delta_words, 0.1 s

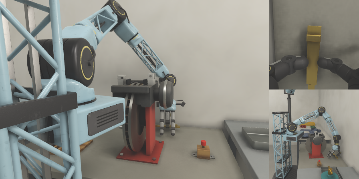R 190 387 1042, 1 100 -1, -20 -1 -98, 16, tips 0 -23 157, 30 107 171, 0 16 160, -30 108 170. Base. Camera 414, 0 15 99, 100 2 0

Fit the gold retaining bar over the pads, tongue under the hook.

R left 1 up 46 near 3 tipaway 0 close 14t500516491i500498501m500474483r500494504 B500500500
